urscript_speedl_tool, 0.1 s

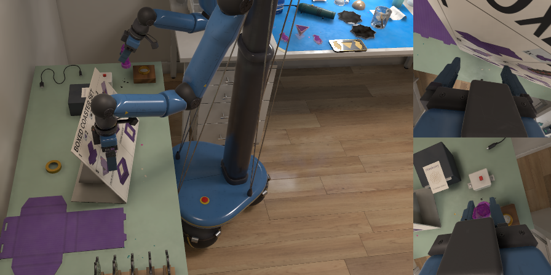R -281 1130 1548, -48 88 0, 0 0 100, 34. L -249 1122 980, 0 100 0, -27 0 96, 94. Base. Camera 1288, 5 72 69, 100 -6 0

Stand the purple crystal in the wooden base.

speedl(in_tool([-0.153, 0.166, -0.039, -0.17, 0.09, 0.34]), a=5) # right
rq_move(190) # right
speedl(in_tool([0.000, 0.000, 0.000, 0.00, 0.00, 0.00]), a=5) # left
rq_move(0) # left
set_base([0.000, 0.000, 0.00])
